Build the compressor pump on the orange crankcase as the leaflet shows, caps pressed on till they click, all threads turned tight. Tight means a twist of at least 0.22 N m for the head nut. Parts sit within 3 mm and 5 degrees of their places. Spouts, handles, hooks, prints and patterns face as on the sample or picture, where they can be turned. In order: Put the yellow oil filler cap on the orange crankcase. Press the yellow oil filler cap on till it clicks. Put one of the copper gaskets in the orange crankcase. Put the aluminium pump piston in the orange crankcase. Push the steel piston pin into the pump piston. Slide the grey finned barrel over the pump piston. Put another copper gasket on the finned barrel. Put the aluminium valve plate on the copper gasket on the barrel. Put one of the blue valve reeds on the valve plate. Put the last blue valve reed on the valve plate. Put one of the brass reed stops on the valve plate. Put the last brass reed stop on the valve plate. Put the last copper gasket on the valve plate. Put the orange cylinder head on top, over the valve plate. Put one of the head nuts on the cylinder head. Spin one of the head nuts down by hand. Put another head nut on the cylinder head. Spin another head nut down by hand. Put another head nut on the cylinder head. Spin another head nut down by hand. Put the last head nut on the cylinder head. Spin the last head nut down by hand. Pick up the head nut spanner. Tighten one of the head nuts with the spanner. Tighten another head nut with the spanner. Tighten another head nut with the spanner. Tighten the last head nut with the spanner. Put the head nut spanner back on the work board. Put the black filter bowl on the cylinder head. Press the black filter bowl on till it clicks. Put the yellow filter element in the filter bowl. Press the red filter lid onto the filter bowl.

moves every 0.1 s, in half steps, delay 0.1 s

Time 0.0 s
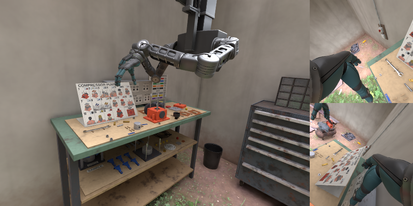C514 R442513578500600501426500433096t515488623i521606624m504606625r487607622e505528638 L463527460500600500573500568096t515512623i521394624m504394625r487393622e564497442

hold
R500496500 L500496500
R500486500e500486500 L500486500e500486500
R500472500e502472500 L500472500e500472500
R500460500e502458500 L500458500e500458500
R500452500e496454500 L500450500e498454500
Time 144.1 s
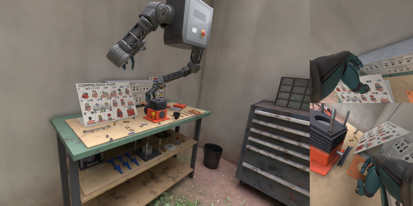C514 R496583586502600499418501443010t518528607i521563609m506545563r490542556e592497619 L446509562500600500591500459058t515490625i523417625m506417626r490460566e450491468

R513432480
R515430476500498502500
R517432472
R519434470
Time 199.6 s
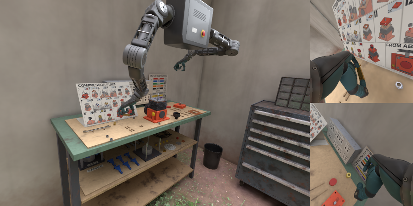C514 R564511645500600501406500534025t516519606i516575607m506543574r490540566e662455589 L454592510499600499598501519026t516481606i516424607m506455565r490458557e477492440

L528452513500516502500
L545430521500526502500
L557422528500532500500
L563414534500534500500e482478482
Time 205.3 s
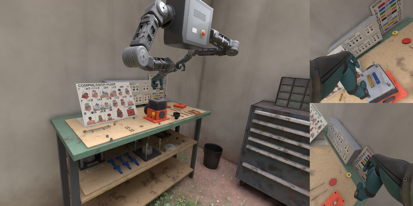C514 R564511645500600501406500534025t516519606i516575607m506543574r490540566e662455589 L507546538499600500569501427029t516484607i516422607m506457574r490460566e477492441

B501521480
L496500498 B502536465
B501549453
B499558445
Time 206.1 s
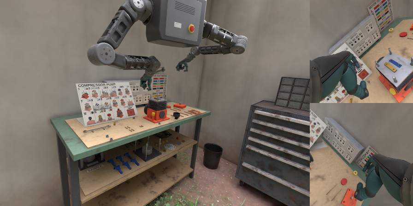C514 R565512614500600501416500555025t516519606i516575607m506543574r490540566e650455542 L485546523498600500550501413029t516484607i516422607m506457574r490460566e438492436

B493532468
B496517483
hold
hold
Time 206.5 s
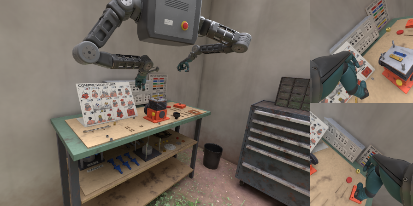C514 R565512602500600501421500562025t516519606i516575607m506543574r490540566e642455520 L478546518499600500543501410029t516484607i516422607m506457574r490460566e421492435

hold
hold
hold
L498502500t500501501i500499501
L490508496
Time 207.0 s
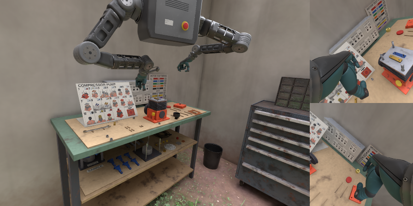C514 R566511603500600501421500561025t516519606i516575607m506543574r490540566e642455520 L479546519499600500543501410029t516484607i516422607m506457574r490460566e421492435

L478520489500502500500
L458538481500506500500
L439554474500508500500
L427566468500508500500
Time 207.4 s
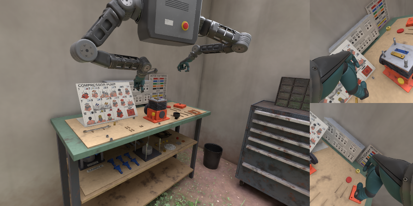C514 R566511603500600501421500561025t516519606i516575607m506543574r490540566e642455520 L475550517499600501541501409031t516485608i516421608m506457574r490460566e417489434

L425570466500508500500
L427574466500510502500
L427574466500510502500
L431576468500510500500e468470505
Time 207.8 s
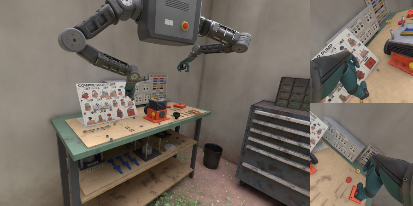C514 R566511603500600500421500561025t516519606i516575607m506543574r490540566e642455520 L459564510498600501535501406031t516485608i516421608m506457574r490460566e406479432

L433578466500508498500e474478507
L433580468500508500500
L435582468500508500500
L437580472500510500500
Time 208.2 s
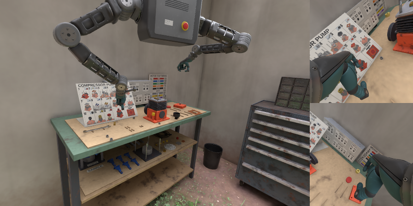C514 R566511603500600501421500561025t516519606i516575607m506543574r490540566e642455520 L445580504498600501529501404031t516485608i516421608m506457574r490460566e400474433

L443576474500508500500
L459558479500506500500
L474538485
L488516494498502500500
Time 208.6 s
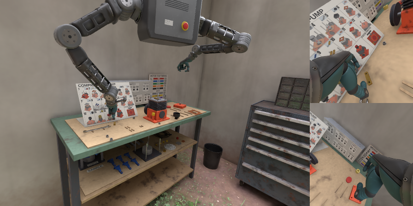C514 R566511603500600501421500561025t516519606i516575607m506543574r490540566e642455520 L434595498499600501523501403031t516485608i516421608m506457574r490460566e402476433

hold
L500500500500500500500
hold
hold
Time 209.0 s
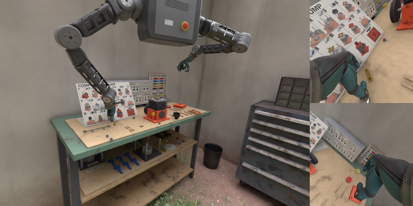C514 R566511603500600501421500561025t516519606i516575607m506543574r490540566e642455520 L432597497499600500523500403031t516485608i516421608m506457574r490460566e402476434

hold
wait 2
L502500502
hold
hold
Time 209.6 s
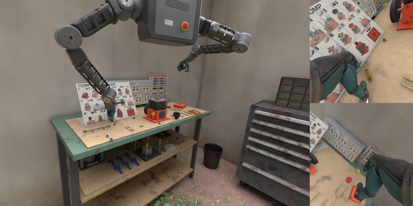C514 R566511603500600501421500561025t516519606i516575607m506543574r490540566e642455520 L433597498499600500523501403031t516485608i516421608m506457574r490460566e402476434

hold
L506508502
L512520506
L514530508500502500500
L512532506
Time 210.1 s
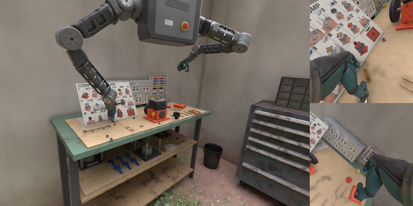C514 R566512603500600501421500561025t516519606i516575607m506543574r490540566e642455520 L434599498499600500523501403031t516485608i516421608m506457574r490460566e403478434

L506532502
L504528500
L500516502
hold
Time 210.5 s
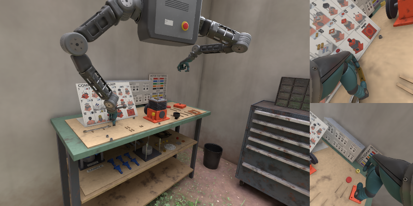C514 R566511603501600501421500561025t516519606i516575607m506543574r490540566e642455520 L435605499499600500522501402030t516485607i516421608m506457574r490460566e407483435

Li499500501
Lt499501501
Lt500497499i500505500
Lt501496499
Li501505500
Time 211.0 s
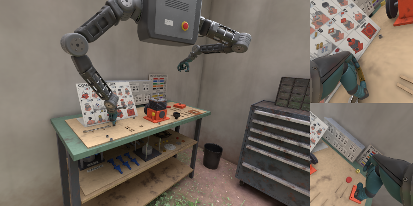C514 R566512603500600501421500561025t516519606i516575607m506543574r490540566e642455520 L435606499499600500522501402027t516483607i516424607m506457574r490460566e408483436

L502504496t500499500i500501500
Lt500496499i500503499m500500498r500500499
Li501504499m500500497r500500497
Lm500500497
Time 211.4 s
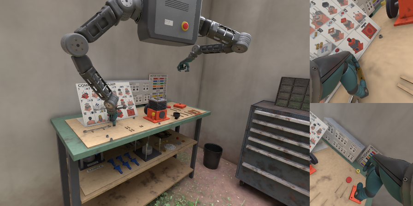C514 R566511603500600501421500561025t516519606i516575607m506543574r490540566e642455520 L435606499499600501522501402026t516481606i516424607m506457573r490460565e408483435

Lm500500497r500500497
Lt500497500i500504500m500500497r500500497
L502494498
L500484498m500500497r500499497
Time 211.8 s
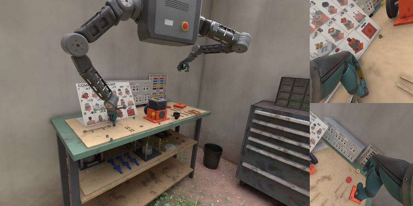C514 R566511603500600501421500561025t516519606i516575607m506543574r490540566e642455520 L435606499499600500522501402026t516481606i516424607m506457569r490460561e408483435

L500468498e478476499
L500456500m500500497r500499498
L498450500
L500454500
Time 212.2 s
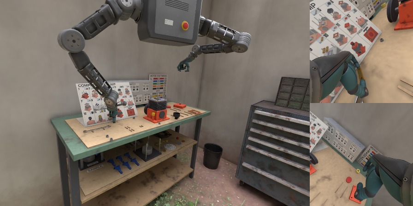C514 R566511603500600500421500561025t516519606i516575607m506543574r490540566e642455520 L435599499499600500522501402026t516481607i516424608m506456566r490459558e404479435

L500464500m500499499r500499499
L500478500
L500490500
hold
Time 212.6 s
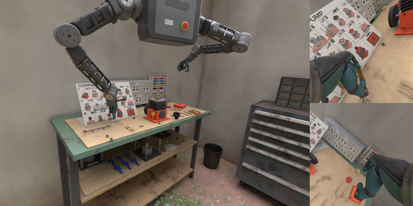C514 R566511603500600500421500561025t516519606i516575607m506543574r490540566e642455520 L435592499499600500522501402026t516481607i516424608m506456565r490458557e400474434

L500500500
hold
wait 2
B501496505
B504485518
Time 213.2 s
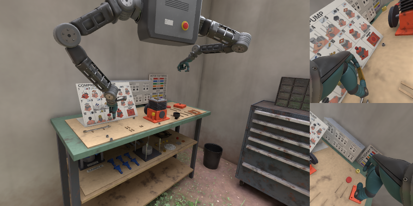C514 R566511603500600500421500561025t516519606i516575607m506543574r490540566e642455520 L435592499499600500522501402026t516481607i516424608m506456565r490458557e401474434

B508471537
B511458553
B512449563
B510447564
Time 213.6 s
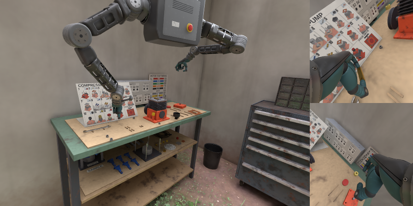C514 R562512617500600501415500552025t516519606i516575607m506543574r490540566e647455538 L444592499499600500533501406026t516481607i516424608m506456565r490458557e414474431

B506452558
B503464545
B501480526
hold
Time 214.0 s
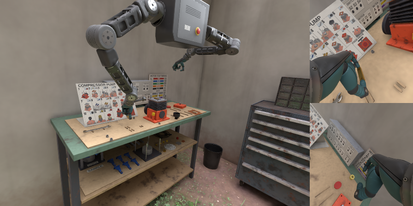C514 R558511635501600501408500538025t516519606i516575607m506543574r490540566e654455575 L460593500499600500547501412026t516481607i516424608m506456565r490458557e444474427

hold
hold
hold
hold
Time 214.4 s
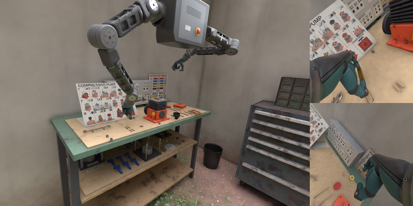C514 R558511634500600501408500538025t516519606i516575607m506543574r490540566e653455574 L459592499499600500547501412026t516481607i516424608m506456565r490458557e443474427

hold
L508490506
L518478514500498500500
L533458527500494500500
L545442537500492500500
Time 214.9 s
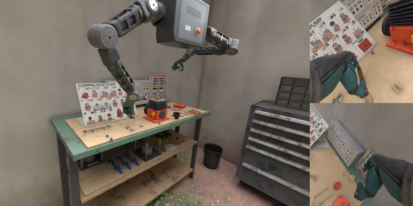C514 R558511634500600501408500538025t516519606i516575607m506543574r490540566e653455574 L461590500499600500547501412026t516481607i516424608m506456565r490458557e443474427

L555428545500492500500
L557424548500492500500
L559422550500492500500
L559424550500492500500
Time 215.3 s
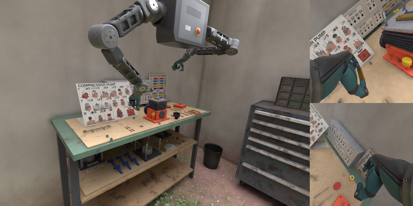C514 R558511634500600501408500538025t516519606i516575607m506543574r490540566e653455574 L473575510498600500553501415026t516481607i516424608m506456565r490458557e446476426

L559424550500492500500e524530511
L559424550500492500500e530538515
L557422551500492500500e540544519
L559424550500490500500e549550521
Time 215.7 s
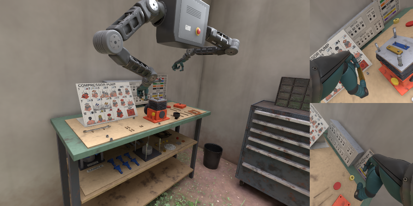C514 R558512634500600501408500538025t516519606i516575607m506543574r490540566e653455574 L483561519498600500558501418026t516481607i516424608m506456565r490458557e450480428

L561426550500490500500
L563434552500492500500
L567460556500492500500
L570492560500490500500
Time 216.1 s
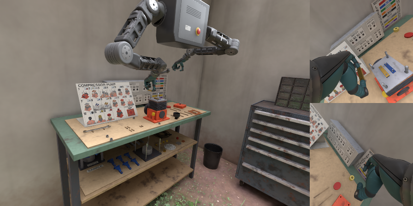C514 R558511634500600501408500538025t516519606i516575607m506543574r490540566e653455574 L497545530499600499564500423026t516481607i516424608m506456565r490458557e466495436

L565534554500490500500e573548558
L553564543500492500500e551534549
L533566529
L523550521
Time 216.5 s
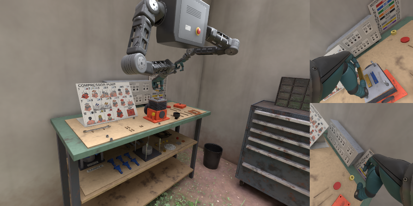C514 R558511634500600501408500538025t516519606i516575607m506543574r490540566e653455574 L508551539498600499568500427026t516481607i516424608m506456565r490458557e476501444

L512526510502498498500
hold
hold
hold
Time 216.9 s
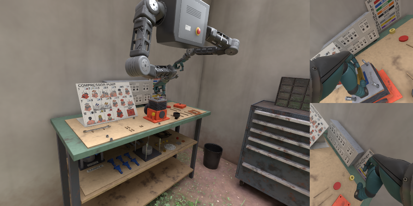C514 R558511634500600501408500538025t516519606i516575607m506543574r490540566e653455574 L512558542499600500569500428026t516481607i516424608m506456565r490458557e480503447

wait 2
L498500498
hold
L498500498
hold
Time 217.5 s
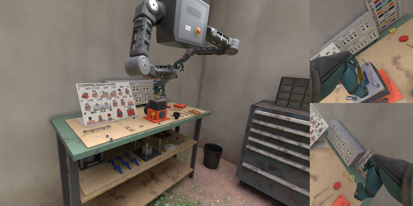C514 R558511634500600501408500538025t516519606i516575607m506543574r490540566e653455574 L511558542499600500569500428026t516481607i516424608m506456565r490458557e479503447

hold
L500508500
L500516500498500502500
L500516500
L500512502500500500500
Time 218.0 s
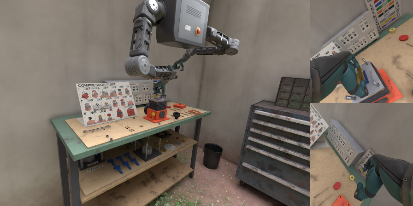C514 R558512634500600501408500538025t516519606i516575607m506543574r490540566e653455574 L511560542499600499569500428026t516481607i516424608m506456565r490458557e480503447

L500510502
L500510500
L500508500
L500508500
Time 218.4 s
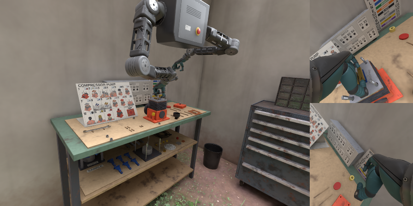C514 R558511634500600501408500538025t516519606i516575607m506543574r490540566e653455574 L511562542499600499569500428026t516481607i516424608m506456565r490458557e480503447

L500512500
L500516500
hold
hold
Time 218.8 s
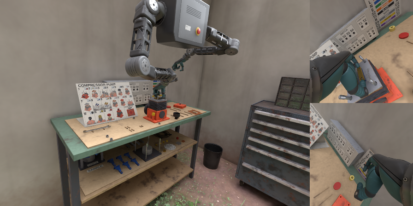C514 R558511634500600501408500538025t516519606i516575607m506543574r490540566e653455574 L511564542499600499569500428026t516481607i516424608m506456565r490458557e480503447

hold
L500500500
Lt500498500
Lt500499500i500501500
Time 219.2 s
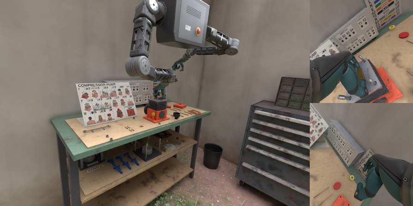C514 R558511634500600501408500538025t516519606i516575607m506543574r490540566e653455574 L511565542499600499569500428026t516481607i516424608m506456565r490458557e480503448

Lt499501500i500499500
Lt499502500i500498500
Li500498500
Lt500501500
L500498500m500500502r500501501
L500486500m500501505r500501505
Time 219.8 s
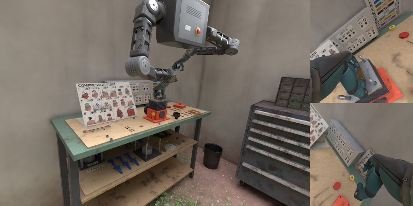C514 R558511634500600501408500538025t516519606i516575607m506543574r490540566e653455574 L511565542499600499569500428030t515484607i516422608m506456565r490458557e480503448

L500472500m500500506r500501505
L500452500m500500506r500501506e496500498
L500438500m500500504r500501504
L500436500m500500503r500501503
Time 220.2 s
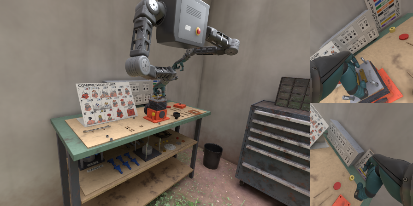C514 R558512634500600501408500538025t516519606i516575607m506543574r490540566e653455574 L511559542499600499569500428030t515484607i516422608m506456571r490459563e480503447

L502444498
L500458500m500500501
L500474502
L500488500
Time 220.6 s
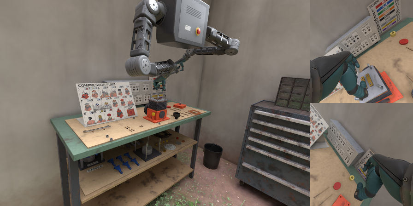C514 R558511634500600501408500538025t516519606i516575607m506543574r490540566e653455574 L511547542499600499569500428030t515484607i516422608m506456574r490460566e481503446

hold
L500500500
hold
hold
hold
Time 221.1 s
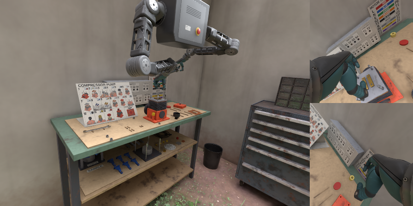C514 R558511634500600501408500538025t516519606i516575607m506543574r490540566e653455574 L511546542499600499569500428030t515484607i516422608m506456574r490460566e481503446

L488492502500508500500
L472484503500516500500
L446468505500530500500
L428458506500542500500e400474491
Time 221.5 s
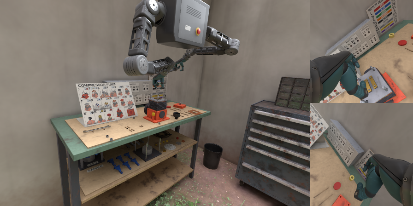C514 R558511634500600501408500538025t516519606i516575607m506543574r490540566e653455574 L508544542499600499564500423030t515484607i516422608m506456574r490460566e477502446

L414454512500550502500e378462495
L410458518500554502500
L407462524500556500500
L403466525498556498500
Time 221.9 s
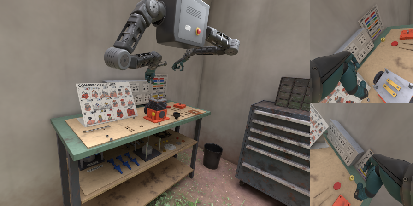C514 R558511634500600501408500538025t516519606i516575607m506543574r490540566e653455574 L490535546498600500532500405030t515484607i516422608m506456574r490460566e455495444

L403464521498556498500
L406458514500556498500
L410450502500558498500
L414446494500558498500
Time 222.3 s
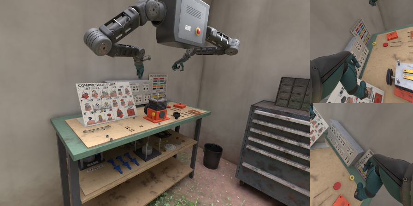C514 R558511634500600501408500538025t516519606i516575607m506543574r490540566e653455574 L471527550498600500493500400030t515484607i516422608m506456574r490460566e431478445

L416452496498556498500
L420462502498554496500
L436474506500544496500
L458484505500530498500
